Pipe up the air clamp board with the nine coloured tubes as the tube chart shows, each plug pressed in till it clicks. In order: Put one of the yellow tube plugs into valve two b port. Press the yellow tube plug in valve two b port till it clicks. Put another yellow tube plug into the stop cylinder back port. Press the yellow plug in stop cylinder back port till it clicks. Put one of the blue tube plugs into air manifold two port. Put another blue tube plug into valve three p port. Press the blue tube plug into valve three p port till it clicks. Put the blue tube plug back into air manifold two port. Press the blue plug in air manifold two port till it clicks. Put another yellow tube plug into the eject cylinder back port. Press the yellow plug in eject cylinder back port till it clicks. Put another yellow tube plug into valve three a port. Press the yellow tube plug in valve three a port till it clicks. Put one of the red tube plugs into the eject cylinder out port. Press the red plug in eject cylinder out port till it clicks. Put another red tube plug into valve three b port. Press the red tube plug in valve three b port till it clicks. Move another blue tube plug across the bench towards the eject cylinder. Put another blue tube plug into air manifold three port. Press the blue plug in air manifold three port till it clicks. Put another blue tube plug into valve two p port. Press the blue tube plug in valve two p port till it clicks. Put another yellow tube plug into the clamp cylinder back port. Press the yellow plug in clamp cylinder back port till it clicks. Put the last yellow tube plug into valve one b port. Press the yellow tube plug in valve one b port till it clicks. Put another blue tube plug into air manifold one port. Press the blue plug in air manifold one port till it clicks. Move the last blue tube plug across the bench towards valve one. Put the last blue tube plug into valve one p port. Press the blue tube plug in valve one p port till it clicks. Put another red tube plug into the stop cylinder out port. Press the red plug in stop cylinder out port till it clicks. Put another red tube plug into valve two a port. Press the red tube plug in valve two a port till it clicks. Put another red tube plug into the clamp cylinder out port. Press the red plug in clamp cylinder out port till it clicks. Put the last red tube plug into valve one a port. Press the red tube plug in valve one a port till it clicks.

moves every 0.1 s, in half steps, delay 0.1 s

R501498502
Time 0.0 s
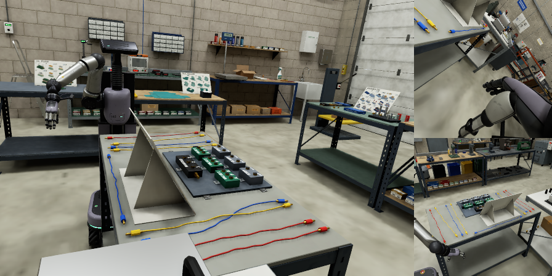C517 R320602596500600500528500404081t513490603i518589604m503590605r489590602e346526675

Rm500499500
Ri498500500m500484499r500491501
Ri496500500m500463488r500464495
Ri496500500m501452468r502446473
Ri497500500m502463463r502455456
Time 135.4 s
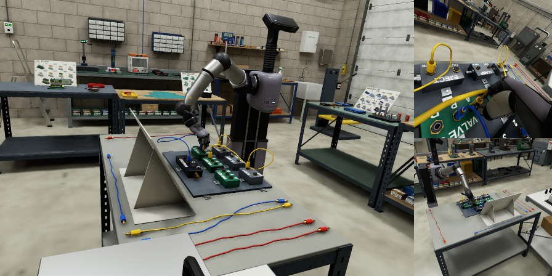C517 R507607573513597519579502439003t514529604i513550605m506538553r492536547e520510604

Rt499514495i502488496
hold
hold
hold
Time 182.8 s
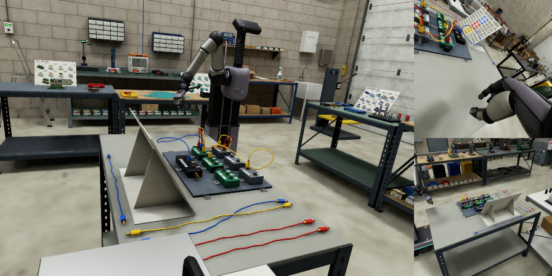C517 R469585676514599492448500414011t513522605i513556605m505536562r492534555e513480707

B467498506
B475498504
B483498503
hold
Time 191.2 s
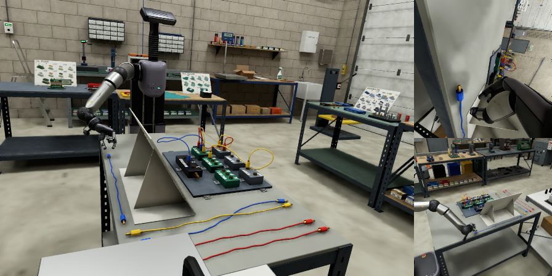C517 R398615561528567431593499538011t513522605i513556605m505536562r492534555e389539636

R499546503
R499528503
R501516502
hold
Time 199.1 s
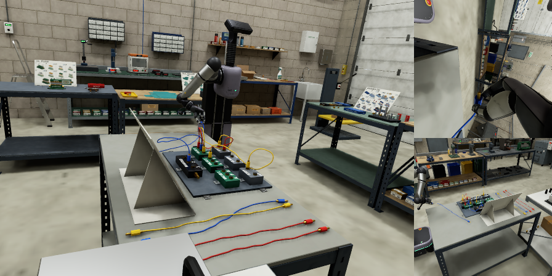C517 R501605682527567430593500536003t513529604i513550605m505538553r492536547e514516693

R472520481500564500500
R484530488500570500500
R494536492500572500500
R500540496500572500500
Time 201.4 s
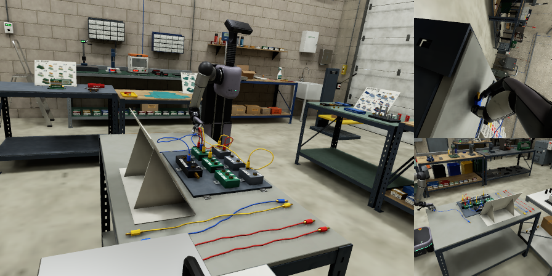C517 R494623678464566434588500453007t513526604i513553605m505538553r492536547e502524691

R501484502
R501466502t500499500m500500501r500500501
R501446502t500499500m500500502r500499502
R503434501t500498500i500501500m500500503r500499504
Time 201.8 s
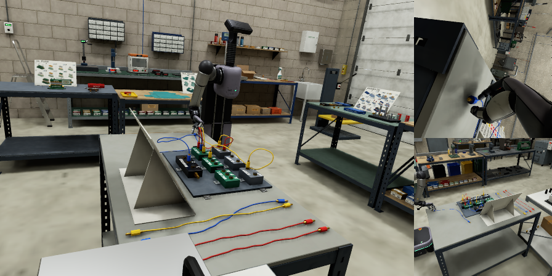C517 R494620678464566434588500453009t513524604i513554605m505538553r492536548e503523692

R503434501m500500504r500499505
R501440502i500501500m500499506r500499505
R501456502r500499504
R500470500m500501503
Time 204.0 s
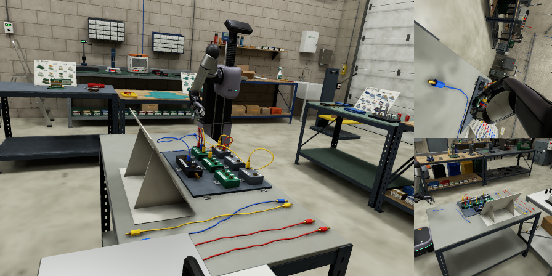C517 R493599677465567435588500453011t513523604i513556605m505537562r492534556e511499702

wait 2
R500494500502500499500
hold
R502494499
hold
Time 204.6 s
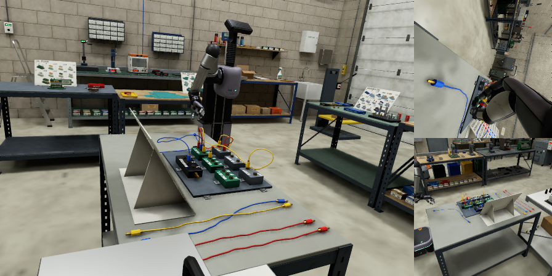C517 R493598676466568435588500453011t513523604i513556605m505537562r492534556e511498702

hold
R501498502
hold
hold
R500492500
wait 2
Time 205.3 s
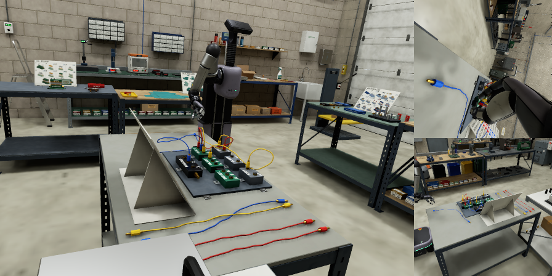C517 R493598676466568435588500453011t513523604i513556605m505537562r492534556e511498703

R502496499
hold
hold
hold
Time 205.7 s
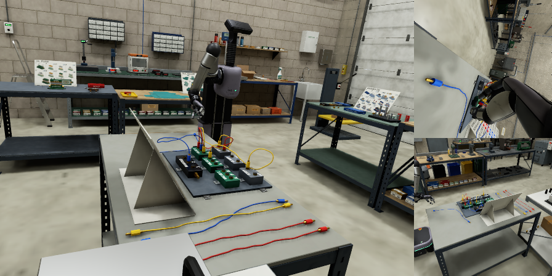C517 R493597676466568435588500453011t513523604i513556605m505537562r492534556e512497703

R481498494500502500500
R457498487
R425496479500504500500e457508496
R400494478500506500500
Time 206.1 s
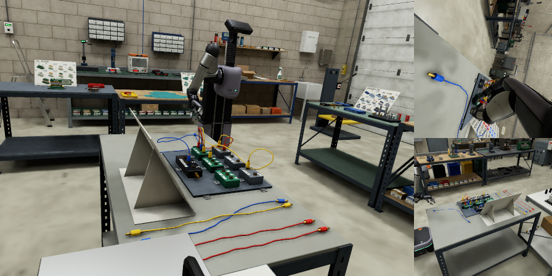C517 R489597675465568435588500453011t513523604i513556605m505537562r492534556e511497703

R378488483500510500500
R365484493500512500500
R358478501498514501500
R356476506499514503500
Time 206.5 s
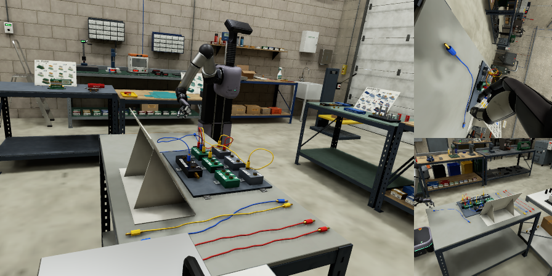C517 R468595672462568437585499448011t513523604i513556605m505537562r492534556e501499702

R355476509499514503500
R356476511499514503500
R357476513498514501500
R357474513498514501500
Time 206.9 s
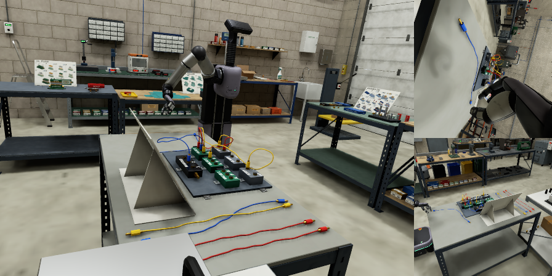C517 R443592673457568440581500441011t513523604i513556605m505537562r492534556e490503703

R357474513498514501500
R361474511501512502500
R375478512501508502500
R395480511501506502500
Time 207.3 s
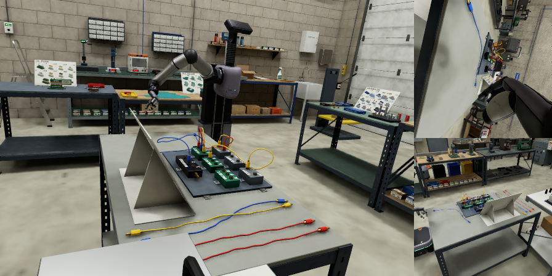C517 R418588675453568443577500436011t513523604i513556605m505537562r492534556e478509705

R422486507
R448488505498502501500
R470492503
R485494501
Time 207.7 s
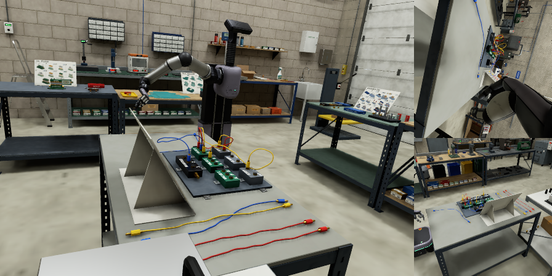C517 R405585676452568444576500434011t513523604i513556605m505537562r492534556e469514708

hold
R498498501
hold
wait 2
B502500500
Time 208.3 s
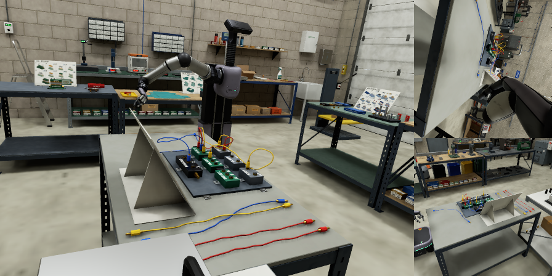C517 R403585676451567444575500434011t513523604i513556605m505537562r492534556e468515709

B507501499
B515502497
B524503496
B533503495
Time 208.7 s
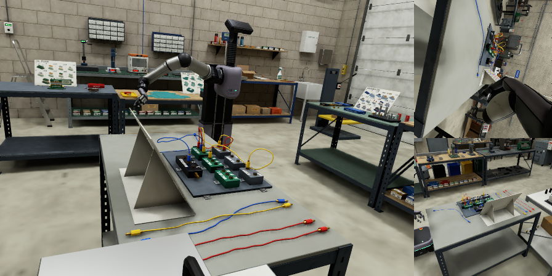C517 R404585674451567444575499434011t513523604i513556605m505537562r492534556e469515707

B540504494
B546505492
B552506491
B558506490
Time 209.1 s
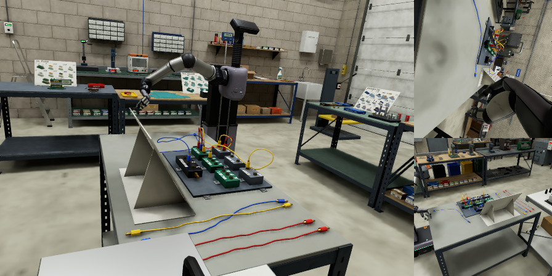C517 R411585660450567445574500432011t513523604i513556605m505537562r492534556e475515694

B562507490
B566507489
B568507489
B570507488
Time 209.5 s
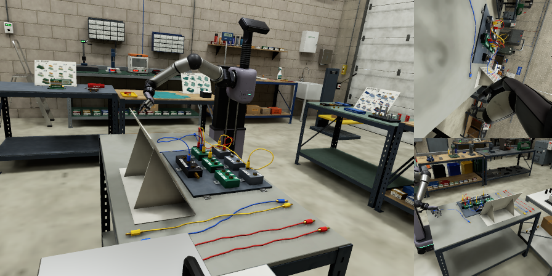C517 R420585640448567447571500430011t513523604i513556605m505537562r492534556e485515672

B570508488
B570508488
B569508489
B567507489
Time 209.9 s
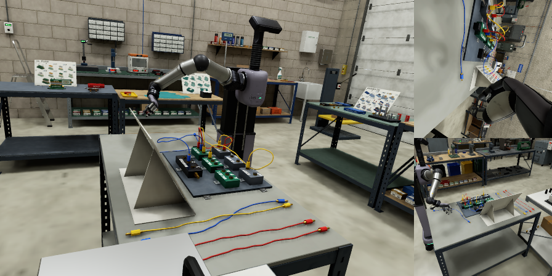C517 R429585617446567449569500428011t513523604i513556605m505537562r492534556e495515647

B564507490
B559506490
B554506491
B548505492
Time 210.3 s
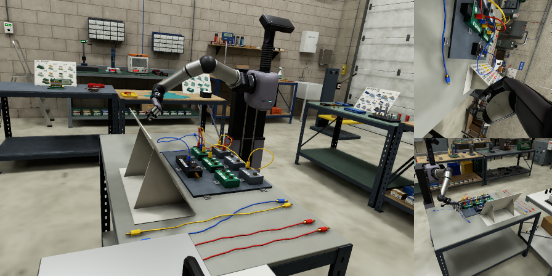C517 R436585596445567451567500425011t513523604i513556605m505537562r492534556e504515624

B542505493
B535504494
B527503495
B519502497
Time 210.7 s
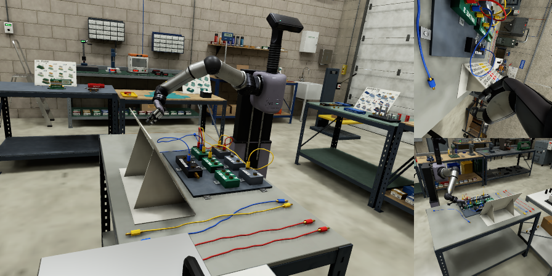C517 R441585583444567452565500424011t513523604i513556605m505537562r492534556e509515608

B511501498
hold
hold
hold
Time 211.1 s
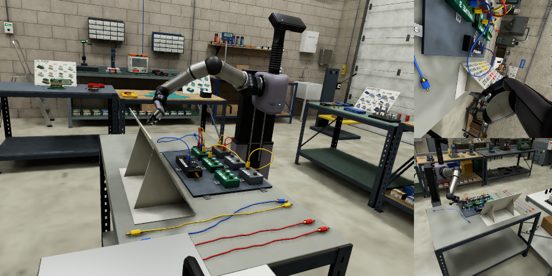C517 R441585580444567452565500424011t513523604i513556605m505537562r492534556e510515603

hold
hold
R499512494
R495528491
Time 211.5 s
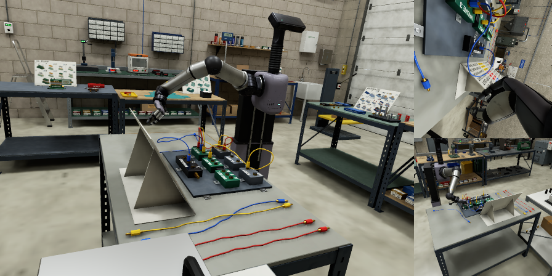C517 R441585580444567452565500424011t513523604i513556605m505537562r492534556e510515604

R495558491
R497580495
R501588497
R502580499
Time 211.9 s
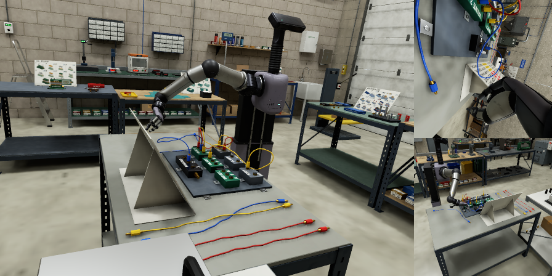C517 R440596579444567452565500424011t513523604i513556605m505537562r492534556e507519605

R503562501
R503544501
R503526501501502502500
R503514501
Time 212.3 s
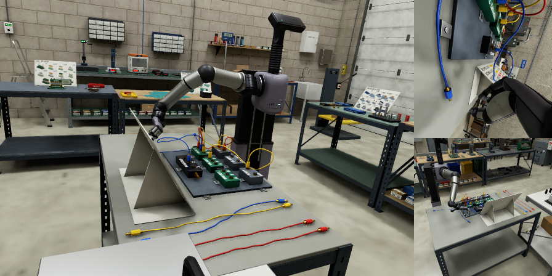C517 R440606579444567452565500424011t513523604i513556605m505537562r492534556e503525608

hold
R503502501500500500500
hold
hold
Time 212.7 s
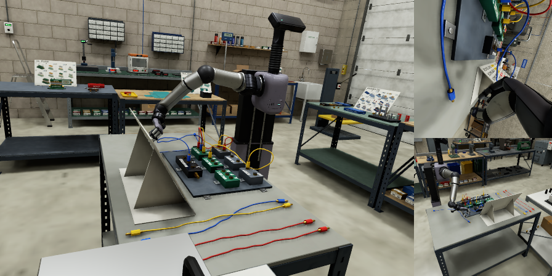C517 R440608579443567452564500423011t513523604i513556605m505537562r492534556e503526608

hold
R500518500500498500500
R496540502500496500500
R495562503500496500500
R497570504
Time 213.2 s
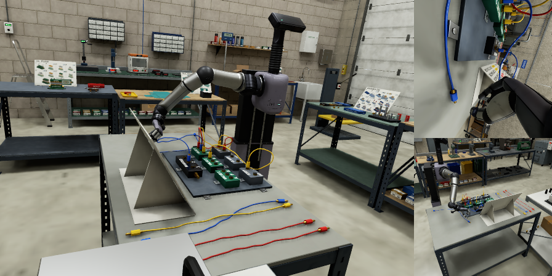C517 R440610579444567452565500424011t513523604i513556605m505537562r492534556e501528610

R501562502500498500500
R503546501
R503528501
R503516501
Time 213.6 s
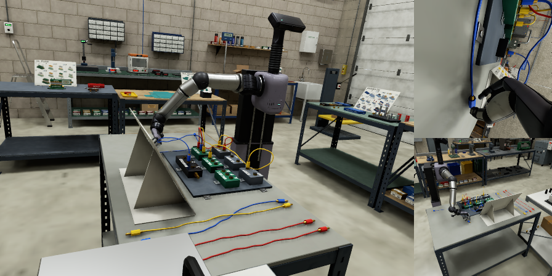C517 R440621579444567451566500425011t513523604i513556605m505537562r492534556e497536616

hold
hold
hold
hold
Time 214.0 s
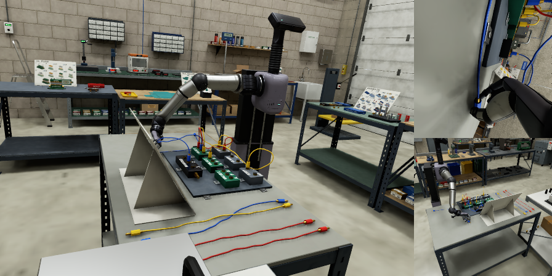C517 R440624579444567451566500425011t513523604i513556605m505537562r492534556e496537617

Rt500505500i500496500
hold
Ri500496500
Rt500504500i500495500
Rt500504500i500495500
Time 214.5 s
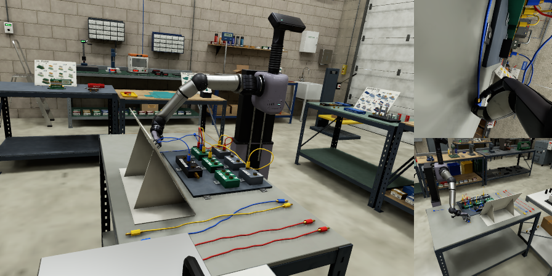C517 R440624579444567451566500425005t513527604i513552605m505537562r492534556e496537617

Rt500501500i500499500
Rt501505498i501495498r500500499
Rt501509497i502491497m500500497r500500497
R502484499t501513495i502487495
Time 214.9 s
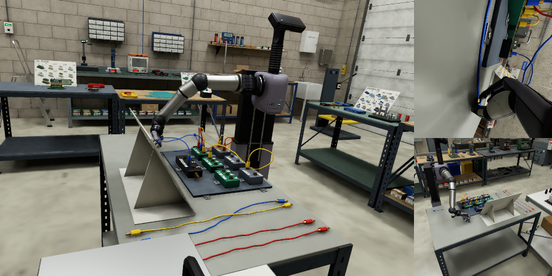C517 R440624579444567451566500425004t513528604i513551605m505537562r492534555e496537617

R503460501
R504428498507504492500t501514495i502487495m500500497r500500498e527454456
R501394497516514480500r500500498e541432442
R501372493526524468500m500500497r500500498
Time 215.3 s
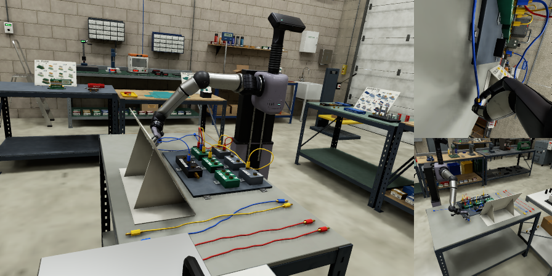C517 R440617579446570453565500424002t513529604i513550605m505537558r492534552e498534614

R501366493532530458500m500500497r500500498
R510374485535534450500
R526388477533538444500m500500498r500500498
R547408464532540437500
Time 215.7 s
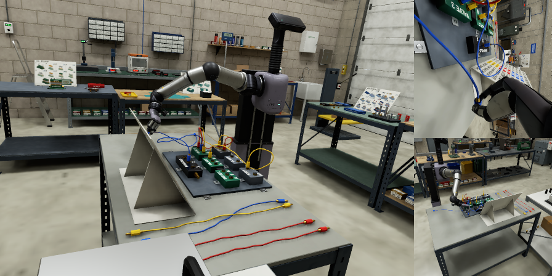C517 R441596578460588475552500414002t513529604i514550605m505537555r492534550e508522603

R566432454531542431500m500501498r500501498
R580456446527542427500
R588476444523542424500
R592488442519542424500
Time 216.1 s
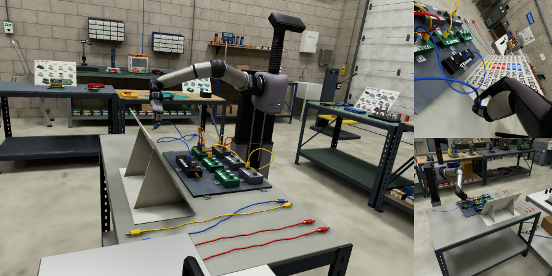C517 R453585571495600498530500405003t512529604i514550605m505538553r492535548e514518598

R596496442515542422500t502513496r500501499
R601506439511544422500
R609518437503544421500
R602536441501538429500
